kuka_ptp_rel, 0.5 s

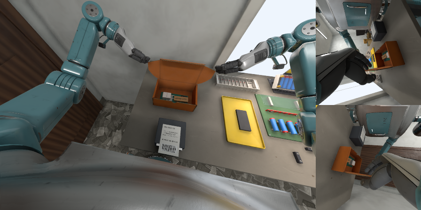R joints 68 32 -31 67 109 -100 -128, 564 -178 998, 39 63 -67, -80 59 9, 26, tips 15 27 124, 21 67 125, 4 69 125. L joints 63 26 -19 71 99 -103 -123, 562 162 998, 41 -62 -67, 79 61 -8, 26, tips 16 -28 124, 21 -68 125, 4 -69 125. Torso joints 266. Base. Camera 150 14 1304, 50 10 -86, 20 -98 0

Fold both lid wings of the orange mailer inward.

R: PTP_REL {A1 -2.72, A2 -2.82, A3 -2.69, A4 3.06, A5 -5.75, A6 4.51, A7 -2.38}
R: GRIP(32.0)
L: PTP_REL {A1 -2.64, A2 -2.78, A3 -3.42, A4 2.08, A5 -5.53, A6 4.19, A7 -3.05}
L: GRIP(32.3)
